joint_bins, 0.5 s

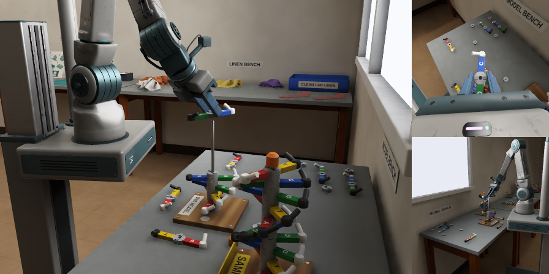R joints 23 7 -20 135 56 55 49, 401 -115 1064, 43 48 -76, 74 -67 0, 29. Torso joints 564. Base. Camera 489 -999 1253, -11 95 -28, 99 11 -1

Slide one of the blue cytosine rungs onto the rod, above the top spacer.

128 134 130 131 136 123 118 0 128 128 128 128
